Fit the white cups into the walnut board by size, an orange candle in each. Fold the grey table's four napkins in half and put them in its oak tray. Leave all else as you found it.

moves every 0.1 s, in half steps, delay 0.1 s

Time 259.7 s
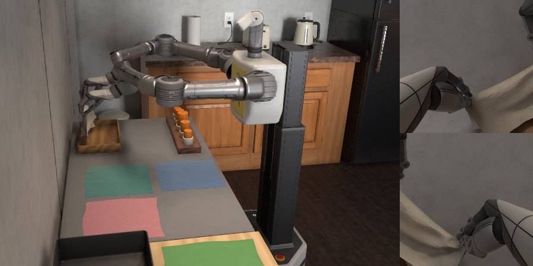C522 R364679764457590490412456479000t519551631i527555636m505556633r489551632e452626849 L378678717458590490588543520000t521438631i526425636m506432632r489431631e474631656

R500498498499500504500t503527484 L504500499t503472482
R500500498499500504500t503527484 L502500500498500502500t503472482
R497500496499500504500t503527484 L502500500499500504500t503472482
R495502497499500506500t503527484 L502500500t503472482
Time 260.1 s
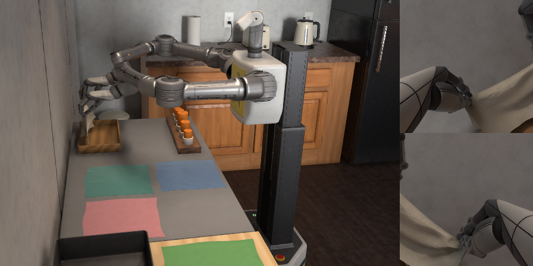C522 R364679764456589489413454480000t519551631i527555636m505556633r489551632e452627849 L378679717457590490587544520000t521438631i526425636m506432632r489431631e474631656

R495502497500500508500t503527484 L502504498501498504500t503472482
R495500495500500508500t503527484 L502504498t503472482
R495500495498500509500t503527484 L502506500499500504500t503472482
R495500495498500509500t503527484 L502508500t503472482
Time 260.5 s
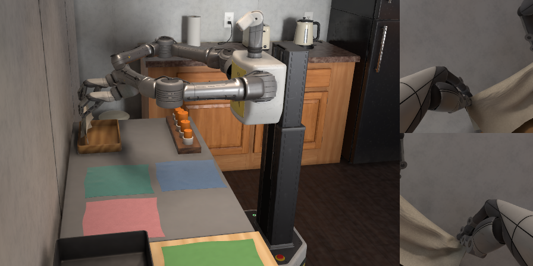C522 R362680764451587489416450480000t519551631i527555636m505556633r489551632e452629848 L378680717455589490586546521000t521438631i526425636m506432632r489431631e474632656

R495504495498500509500t503527484 L502510500t503472482
R495506495499500506500t503527484 L502510500t503472482
R495510497499500506500t503527484 L504512499t503472482
R497516496t503527484 L504512497t503472482
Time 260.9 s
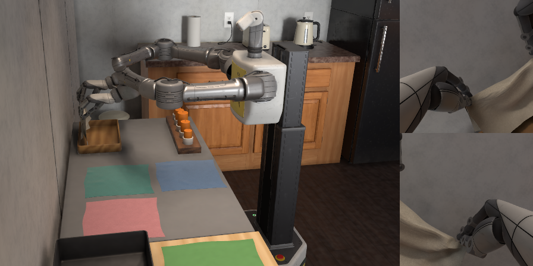C522 R360681763447584487418445481000t519551631i527555636m505556633r489551632e452632848 L377682717454588489585548520000t521438631i526425636m506432632r489431631e473633657

R504520499t503527484 L506512497t503472482
R510518500t503527484 L506510499t503472482e500520500
R517512503t503527484 L508508500t503472482e500518500
R523508504500500498500t503527484 L510508500t503472482
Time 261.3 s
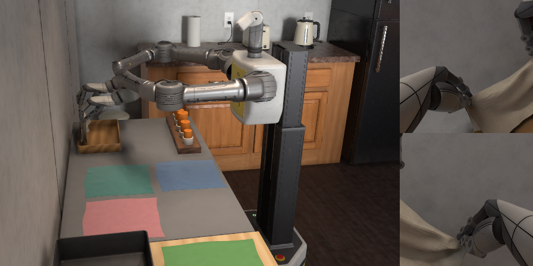C522 R360685763446583487419444481000t519551631i527555636m505556633r489551632e452635848 L378685717454588489586548520000t521438631i526425636m506432632r489431631e473635656

R525502505t503527484 L510508500t503472482
R525500505502500498500t503527484 L510508500t503472482
R525500503502500498500t503527484 L513506502t503472482
R525502503502500498500t503527484 L513506502t503472482
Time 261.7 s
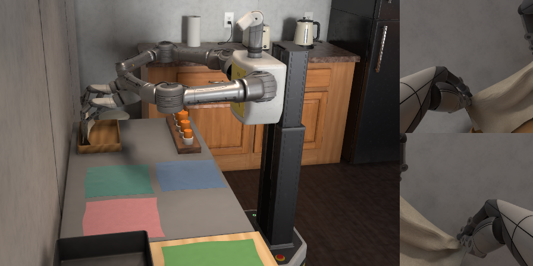C522 R365686764447583487419445481000t519551631i527555636m505556633r489551632e453635851 L379687718453588489585548520000t521438631i526425636m506432632r489431631e474637656

R525502503502500498500t503527484 L512506500t503472482
R521500504502500498500t503527484 L510506500t503472482
R519500503t503527484 L510504500t503472482
R517500503500500498500t503527484 L508502500t503472482
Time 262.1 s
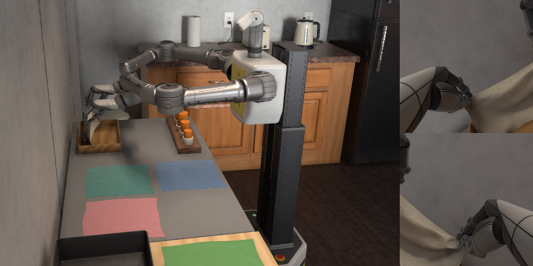C522 R369687765448584488418446481000t519551631i527555636m505556633r489551632e454634853 L381689718454588489585548520000t521438631i526425636m506432632r489431631e474638656

R515500501500500498500t503527484 L508502500t503472482
R513500502t503527484 Lt503472482
R510500500502500498500t503527484 L506500499t503472482
R508498500t503527484 L506500499t503472482
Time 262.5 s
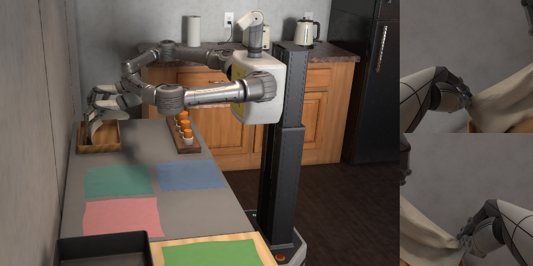C522 R372688766449585488417447481000t519551631i527555636m505556633r489551632e455634854 L382690718454588489585548520000t521438631i526425636m506432632r489431631e474638655

Rt503527484 Lt503472482
Rt503527484 Lt503472482
Rt503527484 Lt503472482
Rt503527484 Lt503472482
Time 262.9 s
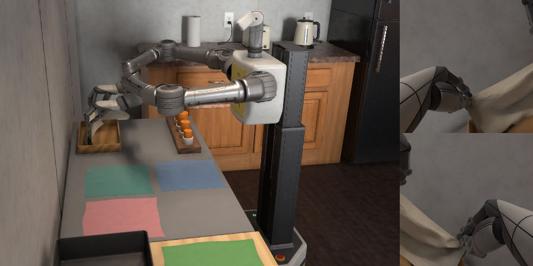C522 R373688766450586488417448480000t519551631i527555636m505556633r489551632e455634854 L383690718454588489585548520000t521438631i526425636m506432632r489431631e474638655

Rt503527484 Lt503472482
Rt503527484 Lt503472482
Rt503527484 Lt503472482
Rt503527484 Lt503472482
Rt503527484 Lt503472482
Rt503527484 Lt503472482
Rt503527484 Lt503472482
Rt503527484 Lt503472482
Rt503527484 L502496498t503472482
R502494500t503527484 L502492498t503472482
R502490498500500498500t503527484 L502490498t503472482
R500488498t503527484 L502488500502500498500t503472482
